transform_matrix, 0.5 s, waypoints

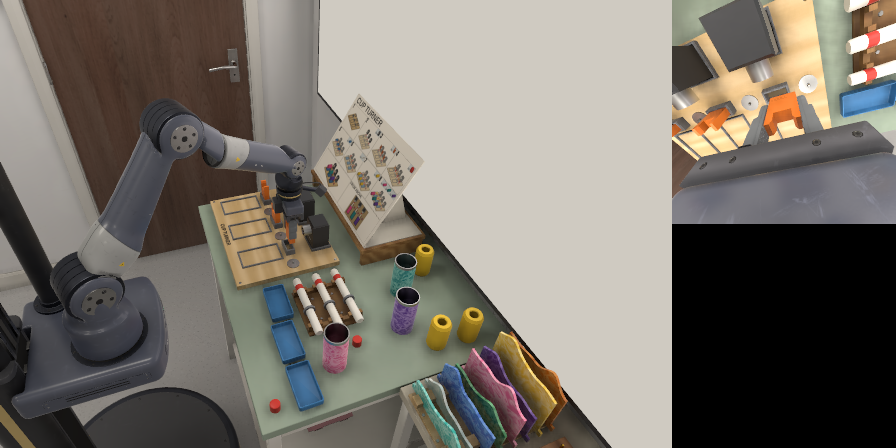R 547 180 108, -1 -1 -100, -3 -100 1, 39. Base. Camera 260 -776 977, 31 70 -65, 93 -37 5
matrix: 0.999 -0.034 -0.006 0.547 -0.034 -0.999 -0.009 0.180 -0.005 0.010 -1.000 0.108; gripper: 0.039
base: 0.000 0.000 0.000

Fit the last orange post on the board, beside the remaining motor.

matrix: 1.000 -0.006 -0.003 0.544 -0.006 -1.000 -0.002 0.195 -0.003 0.002 -1.000 0.086; gripper: 0.030
